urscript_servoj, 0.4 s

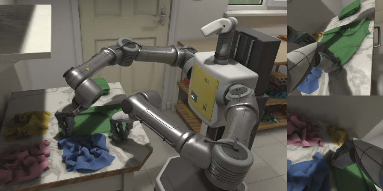R joints 106 15 -91 45 -103 88 -87, 749 52 826, 0 0 -100, 74 -67 0, 0, tips 17 42 135, 25 54 136, 6 57 135, -11 57 132. L joints 72 66 -57 115 -97 61 -160, 539 117 817, 1 0 -100, -70 72 -1, 0, tips 17 -43 135, 25 -56 136, 7 -56 135, -11 -51 132. Torso joints 476. Base. Camera 742 901 1457, -30 -82 -49, -95 31 5
servoj([1.8494, 0.2546, -1.5824, 0.7826, -1.8027, 1.5446, -1.5212]) # right
rq_move(255) # right
set_thumb([0.017, 0.042, 0.135]) # right
set_index([0.025, 0.054, 0.136]) # right
set_middle([0.006, 0.057, 0.135]) # right
set_ring([-0.011, 0.057, 0.132]) # right
servoj([1.2588, 1.1590, -0.9966, 2.0044, -1.6992, 1.0691, -2.7882]) # left
rq_move(255) # left
set_thumb([0.017, -0.043, 0.135]) # left
set_index([0.025, -0.056, 0.136]) # left
set_middle([0.007, -0.056, 0.135]) # left
set_ring([-0.011, -0.051, 0.132]) # left
set_torso([0.476])
set_base([0.000, 0.000, 0.0000])

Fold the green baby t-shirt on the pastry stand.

servoj([1.8508, 0.2528, -1.5818, 0.7841, -1.8017, 1.5468, -1.5186]) # right
rq_move(231) # right
set_thumb([0.016, 0.036, 0.134]) # right
set_index([0.025, 0.065, 0.135]) # right
set_middle([0.007, 0.065, 0.135]) # right
set_ring([-0.011, 0.065, 0.131]) # right
servoj([1.2560, 1.1571, -0.9998, 2.0031, -1.7030, 1.0687, -2.7882]) # left
set_thumb([0.020, -0.065, 0.127]) # left
set_index([0.023, -0.044, 0.132]) # left
set_middle([0.006, -0.051, 0.133]) # left
set_base([0.000, 0.000, -0.0003])
